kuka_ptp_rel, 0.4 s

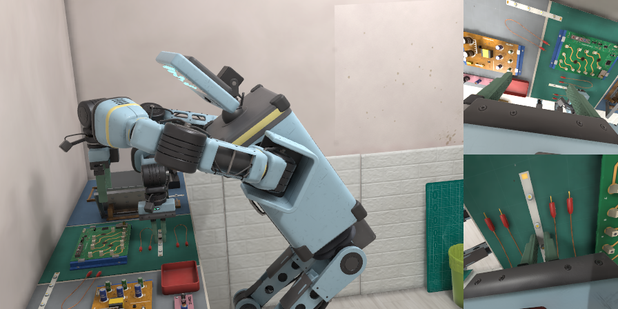R joints 139 5 -113 107 -80 65 6, 402 32 794, 0 1 -100, 100 0 0, 13. L joints 151 39 -98 93 -68 99 -126, 526 213 1022, 0 0 -100, 0 -100 0, 110. Torso joints 311. Base. Camera 356 1505 1411, -13 -96 -24, -99 15 -6

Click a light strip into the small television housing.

R: PTP_REL {A1 0.66, A2 0.00, A3 0.64, A4 -0.02, A5 0.71, A6 0.80, A7 -0.10}
R: GRIP(0.0)
